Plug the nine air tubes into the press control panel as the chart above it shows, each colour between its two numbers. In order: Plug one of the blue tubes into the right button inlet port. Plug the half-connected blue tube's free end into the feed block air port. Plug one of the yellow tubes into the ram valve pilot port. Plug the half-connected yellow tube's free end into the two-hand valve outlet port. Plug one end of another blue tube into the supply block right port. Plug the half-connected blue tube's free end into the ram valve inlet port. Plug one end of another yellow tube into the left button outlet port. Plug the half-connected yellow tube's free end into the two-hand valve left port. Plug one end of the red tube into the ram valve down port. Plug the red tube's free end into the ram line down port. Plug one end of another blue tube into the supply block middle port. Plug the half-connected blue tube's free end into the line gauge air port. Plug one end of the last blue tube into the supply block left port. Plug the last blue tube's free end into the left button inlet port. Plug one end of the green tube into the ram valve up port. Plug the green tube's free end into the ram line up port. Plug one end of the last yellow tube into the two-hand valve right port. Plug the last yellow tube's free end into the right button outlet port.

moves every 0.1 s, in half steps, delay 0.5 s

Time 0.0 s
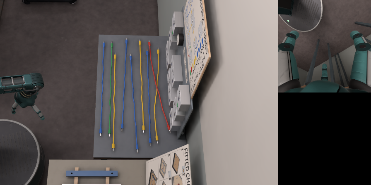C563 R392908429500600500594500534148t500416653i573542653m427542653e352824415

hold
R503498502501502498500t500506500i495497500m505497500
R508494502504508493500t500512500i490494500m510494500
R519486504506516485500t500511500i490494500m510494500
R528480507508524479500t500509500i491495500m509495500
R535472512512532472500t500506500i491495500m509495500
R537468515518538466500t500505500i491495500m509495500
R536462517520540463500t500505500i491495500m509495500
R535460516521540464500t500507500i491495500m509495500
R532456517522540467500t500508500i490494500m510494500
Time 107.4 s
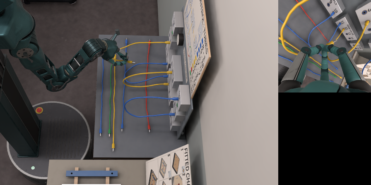C563 R509860475567574503527480406000t500491653i502501649m492504653e430861444

R537494485509496501500
R516498493
R504500498
hold
hold
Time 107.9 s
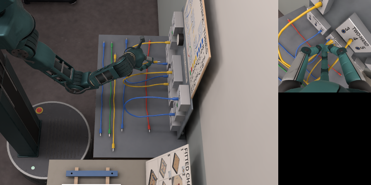C563 R537852468564571530539504408000t500491653i502501649m492504653e454851436

R499500502501500498500
hold
hold
hold
R504500500501498505500
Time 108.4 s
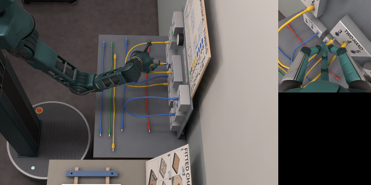C563 R542851465563570534541508409000t500491653i502501649m492504653e458849434

R510502499503496514500
R514502499508494521500
R516502500510492527500
R514502499509492524500
R510502499507494516500
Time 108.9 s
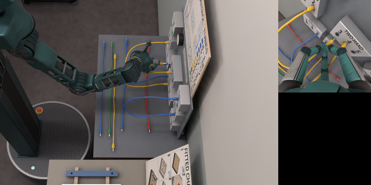C563 R542851466563569534541508409000t500491653i502501649m492504653e458849434

hold
R500498500501500503500
hold
hold
hold
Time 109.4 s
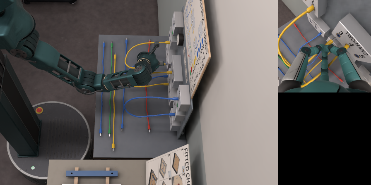C563 R545852466546577543544523413000t500491653i502501649m492504653e468841432

hold
R504500500
R512500500
R516498500
R519498500
R517494499500500496500
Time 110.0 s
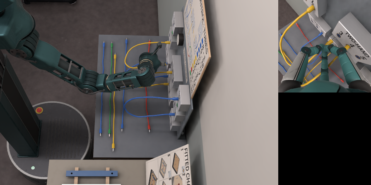C563 R545852466544578544544525413000t500491653i502501649m492504653e469840432

R511492497499504490500
R505496499494510478500t500520488i484491488m523487483
R503500502493514468500t500523486i480489484m527485479
R500504504492516463500t500522487i481489485m525485480
R500502504493516461500t500517490i486492490m520488485
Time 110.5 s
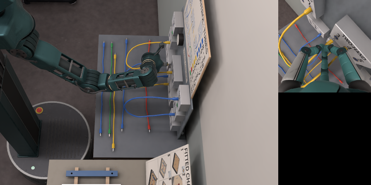C563 R549852466544578544544524413000t500491653i502501649m492504653e471838431

R502502504494516459500t500520488i482489487m524486482
R508504502496516463500i483490487m523487482
R515502502499516467500t500518490i485491490m521488485
R526502504500514472500t500519489i484491489m522487484
R531502502500508481500i483490488m523487483
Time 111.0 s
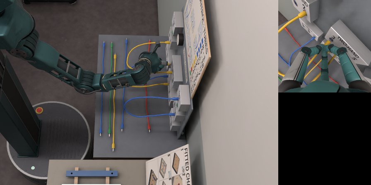C563 R550851466567566534538509408000t500492653i503502649m493504653e460848434

R531502500501504491500t500521488i483490487m525486482
R531502500t500522487i482489486m526485481
R525502501t500522486i481489485m527485479
R509502501t500523485i480489484m528484478
R496502502t500524485i479488483m529484477
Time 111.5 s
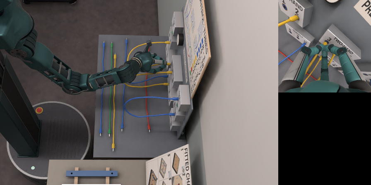C563 R552851466587545523527497404000t500491653i502501649m492505653e448854437

R487504502t500525484i479488482m529483476
R480504502i478487481m530483475
R483504501t500526483i477487480m530483474
R490502501i476486480m530483474
R496502500500500500500t500526482i475485478m531482473
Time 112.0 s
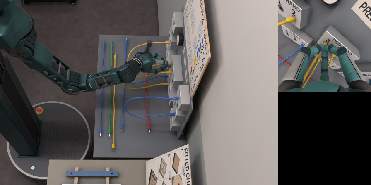C563 R553850466588542522526496403000t500491653i502501649m492505653e448855437

Rt500527481i474485477m532482471
Ri473485476
Rt500528480i473484475m533481469
Rt500529479i472484474m534481468
R499500502i471483473m534480467
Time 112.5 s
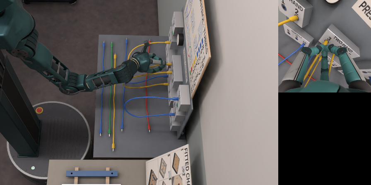C563 R550851466588542522526496403000t500493653i503502649m493504653e445856437

Rt500530478i470483472m535480466
Rt500531477i470483471m535480465
Ri469482470m536479464
Rt500532476i468482469m537479463
Rt500532475i468482468m537479462
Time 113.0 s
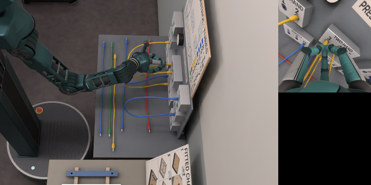C563 R550851466588542522526496403000t500493653i503502649m494504653e445856437

hold
R500500500t500528479i472484474m533481468
R502500501t500512491i488493490m516491486
R502500501t500493498i508504501m496502497
R502500501t500488500i514508504m490506500
R501498498t500489501m489506501
R499494497m489506502
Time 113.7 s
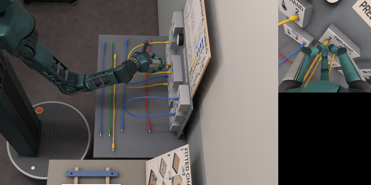C563 R550851466588542522526496403000t500493653i503502649m494504652e445856437

R495484492t500498501m496502501
R490472489499502502500
R490456478496504507500m502499500
R492444463492510514500
R494452443490516520500
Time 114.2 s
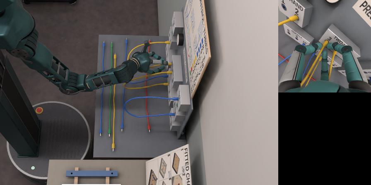C563 R551851466588542522526497403019t500481652i515509652m484509652e446856437

R497472424489522526500
R498502410490528529500
R493534405492532530500
R487560408491532527500
R485576416490534524500
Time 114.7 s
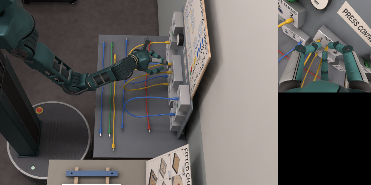C563 R548841459586549516521494402022t500480653i517510653m483510652e450854436

R481586426488536521500
R479594437486538520500t500500499
R479602450485540517500
R479608462484542511500
R479602473484540507500
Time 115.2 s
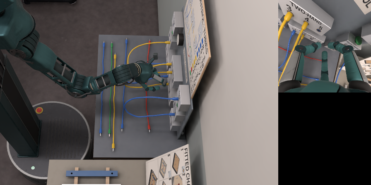C563 R546848434571570489496488401022t500480653i517510653m483510652e456850431

R480594483485536505500
R485572491489526503500
R491548499493516500500
R495526501496510500500
R499510502
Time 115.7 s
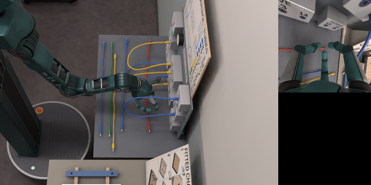C563 R539876418549576457463473411022t500480652i517510653m483510652e447855434

R500502500
hold
hold
R502504497
R505510491500502500500
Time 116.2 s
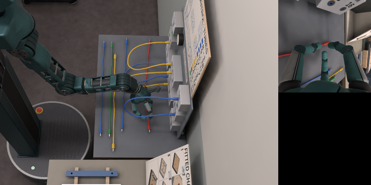C563 R536890416538573443448466422022t500480652i517510653m483510652e441858437

R507514484498504499500
R508520479498504499500
R507524481
R504524489500502500500
R503518495
R501514498
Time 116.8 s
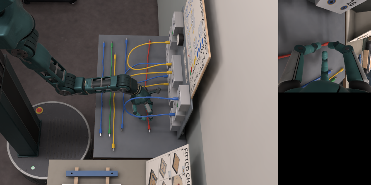C563 R537892414537573442447465423022t500480652i517510653m483510652e442857437

R500508500
R500504500
Rt500500501
hold
Ri499499500
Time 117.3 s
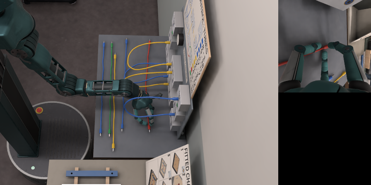C563 R538897411536572441446465424022t500480652i517510653m483510652e442857436

Rt500504500i495497499m504498500
R498504499t500505500
R497504501t500505500i495497500m504498500
R499504502t500504500i496498500m504498500
R498504503t500504500i496498500m504498500
Rt500504500i496498500m504498500
R499504502t500504500i496498500m505497500
R499504502t500505500i496498500m505497500
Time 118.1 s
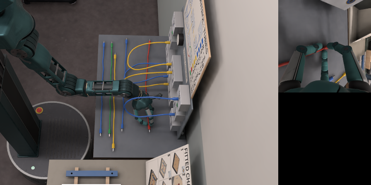C563 R538898411537572441446465423014t500485652i513508652m486508652e442857436

R499502502t500501500i496497500m506497499
R500500500t500500499i500500499m507496499
R502492501504496498500t500511495i490494494m513492493
R503482502509492493500t500523487i475486481m527484479
R506474506514486488500t500531479i467481469m536479465
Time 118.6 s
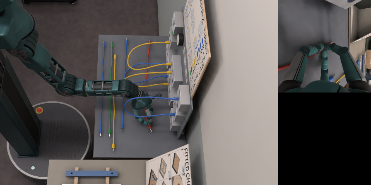C563 R538898412537572441446465424004t500490653i508505653m490506653e442857436

R506474513520480482500t500525485i475485479m529483475
R507480523525476478500t500519489i483490487m522487483
R509484528529472475500i482490486m523487482
R507490535531470474500
R508492537533468476500t500523486i478487482m527484478
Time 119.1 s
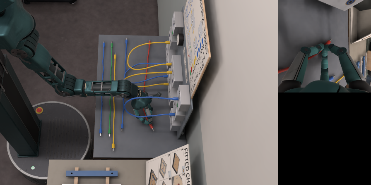C563 R538896412541573446448471420000t500491653i503502651m492504654e440858435

R508494542533468476500t500526483i475486478m531482473
R507492544531468474500t500529481i472484474m534481469
R506492545531468474500t500531478i470482470m536479464
R506492545533468476500t500534475i467481466m539478460
R504488544533470476500t500529480i472484474m534481468
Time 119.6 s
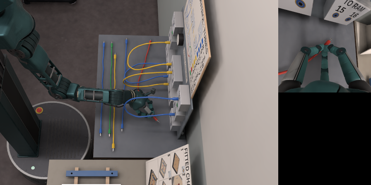C563 R541891420564572474464499407000t500491653i503501650m492504654e434860433

R501484542531470474500t500523486i478487482m528484477
R498482538529472475500t500517490i485491489m521488484
R498482531527476479500
R501484522519482483500t500518490
R502490513512488488500
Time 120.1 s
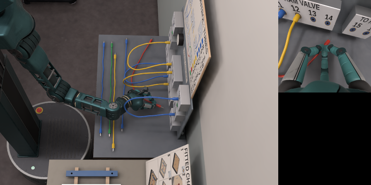C563 R543889434582554520500536407000t500492653i502501650m493504654e435859429

R500494507506494494500
R501498503503498499500
hold
hold
hold
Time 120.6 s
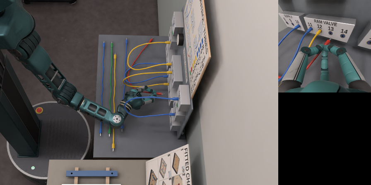C563 R543884443583531546526552419000t500491653i503501650m492504654e441857426

R506502501
R511502504
R517502503
R520502502
R521502501
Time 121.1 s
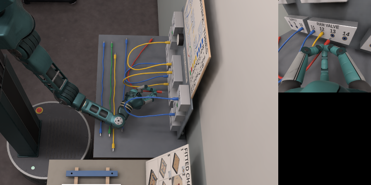C563 R543883444582528550529554421000t500491653i503501650m492504654e443856425

R517498499
R513494494501498503500
R512490491
R517492494498504499500t500519489i482490487m524486483
R523496497499510495500t500523486i479488483m527484478
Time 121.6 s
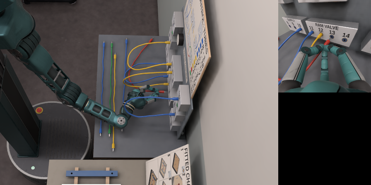C563 R546884444582528550529554421000t500491653i503501650m492504654e446854424

R528498500500514493500t500526484i475486479m531482474
R531498500501514491500t500528481i472484474m534481469
R532498498500510493500
R531500500t500524484i476486480m529483475
R529498499t500521487i480488484m526485480
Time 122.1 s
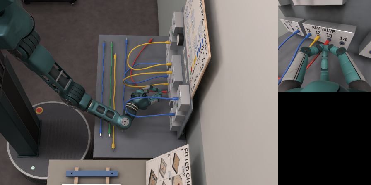C563 R550882443583528549528554421000t500491653i502501650m492504654e451852423

R522498499t500517491i484491489m521488485
R510498499t500515493i487493492m518490488
R496500502t500516492i486492491m520489487
R486500503t500517490i485491489m521488485
R479502504i484491488m522487484
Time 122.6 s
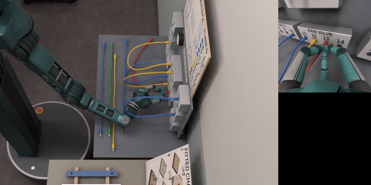C563 R553882443587524543525553419000t500492653i502501650m493504653e452851424

R482502503t500518489i483490487
Rt500519489i482489487m523487483
Rt500520488i481489486m524486482
Ri480488485m525486481
hold
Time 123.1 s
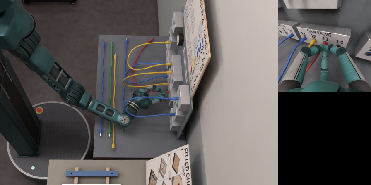C563 R553882442587524542525553419000t500491653i503502650m492504653e449853424

R499500502t500513491i487493490m517490486
R502500501t500500497i502501498m503498495
Rt500491499i512507502m492505499
Rt500490500i513507503m491505500
R499500497m490506501
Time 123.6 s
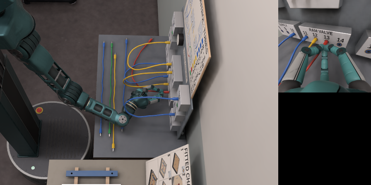C563 R551882443588524542525553419000t500492653i503502650m493504653e447854425

R497496493m495503501
R490486485m499501500
R484478476500502500500
R475460471497504498500
R469444470495506497500
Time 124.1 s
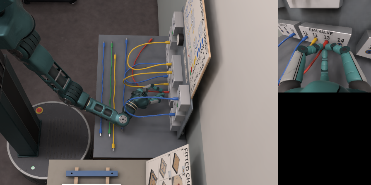C563 R551882443587524542525553419012t500484652i512507651m488507652e447854425

R464426474494508494500
R462412482492510493500
R459402499489510496500
R458400517484508495500
R458404543480504495500
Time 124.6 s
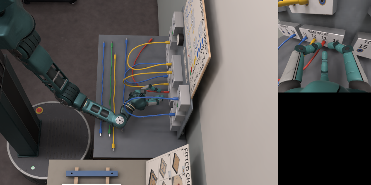C563 R548877438588524541524552418021t500481652i516509652m483510652e442856425

R463414566477500496500
R470430587474498496500
R472446602472494500500
R478464612471490501500
R483476618471488501500
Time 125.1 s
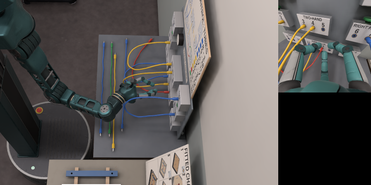C563 R537853435592524531518543411021t500481652i516509652m483510652e429861429

R487490620471486501500
R491502620470486503500
R494514620470484503500
R497524619472480504500
R500536614471478506500
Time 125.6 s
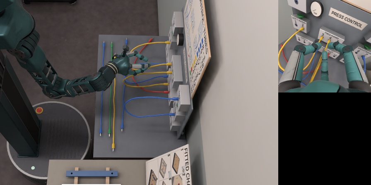C563 R529837459591531527522519404021t500481652i516509652m483510652e428861435

R501548608471478506500
R504562600471476506500
R509576591474474505500
R512588577475474506500
R514598562476474505500
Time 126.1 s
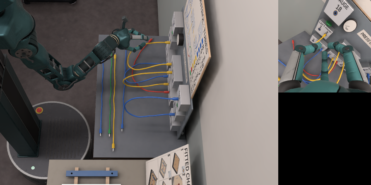C563 R527839495586542530537491407021t500481652i516509652m483510652e439858448

R517606545478472506500
R518612529483472506500
R519604516485476505500
R518590506488480505500
R513564501492486502500
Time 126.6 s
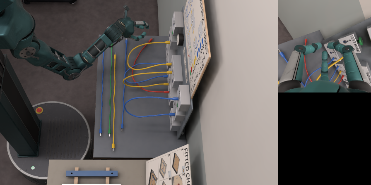C563 R528857519577554534554472421021t500481652i516509652m483510652e444854457

R508540498495492501500
R502520497
hold
R500500500
hold
